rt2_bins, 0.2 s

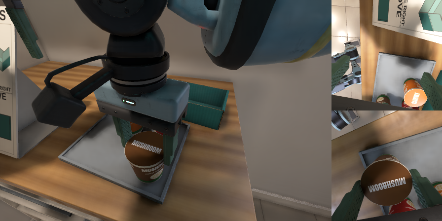R 400 43 961, -1 0 -100, 37 93 0, 69. L 450 274 1083, 0 0 -100, 93 -37 0, 110. Base. Head 3 38. Camera 248 4 1160, 79 4 -62, 5 -100 0

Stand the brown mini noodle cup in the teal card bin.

0 128 128 131 128 128 128 109 128 128 128 128 128 128 0 128 128 128 128 128
